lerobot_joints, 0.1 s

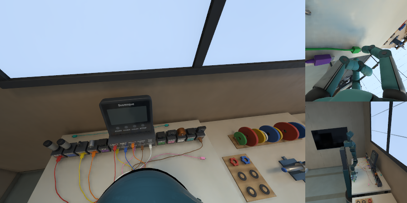R joints 106 -23 128 0 -105 -15, 32 -252 27, -2 -65 -76, -2 -76 65, 37, tips 0 29 107, 22 13 152, -22 13 152. Torso joints 787. Base. Head -8 45. Camera 110 -12 805, 70 -10 -71, -14 -99 0
{"j1.pos": 106.1, "j2.pos": -22.8, "j3.pos": 128.0, "j4.pos": 0.0, "j5.pos": -104.5, "j6.pos": -14.8, "grip.pos": 25, "thumb_x.pos": 0.0, "thumb_y.pos": 29.5, "thumb_z.pos": 106.6, "index_x.pos": 22.0, "index_y.pos": 12.7, "index_z.pos": 152.0, "middle_x.pos": -21.9, "middle_y.pos": 12.6, "middle_z.pos": 152.4, "t1.pos": 787.3, "forward.pos": 0.0, "left.pos": 0.0, "turn_left.pos": 0.0, "pan.pos": -8.3, "tilt.pos": 45.2}

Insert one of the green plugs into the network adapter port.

{"j1.pos": 106.6, "j2.pos": -23.0, "j3.pos": 124.8, "j4.pos": 0.2, "j5.pos": -101.0, "j6.pos": -15.5, "grip.pos": 25, "thumb_x.pos": 0.0, "thumb_y.pos": 29.4, "thumb_z.pos": 106.0, "index_x.pos": 21.8, "index_y.pos": 12.7, "index_z.pos": 152.1, "middle_x.pos": -22.1, "middle_y.pos": 13.1, "middle_z.pos": 151.8, "t1.pos": 787.4, "forward.pos": 0.1, "left.pos": 0.0, "turn_left.pos": 0.0, "pan.pos": -8.3, "tilt.pos": 45.2}
